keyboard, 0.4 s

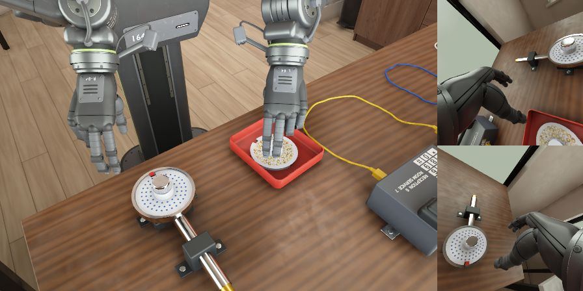R -171 359 348, 1 100 0, -2 0 -100, 70, tips 12 -2 104, 20 81 106, 5 81 105, -9 34 54, -18 33 49. L 76 385 395, 0 100 0, 14 0 99, 70, tips 12 3 105, 20 -80 106, 5 -80 106, -8 -34 56, -18 -33 50. Camera 538, -3 72 69, 100 4 0

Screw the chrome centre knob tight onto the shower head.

R> a12 r11 q3 L> a1
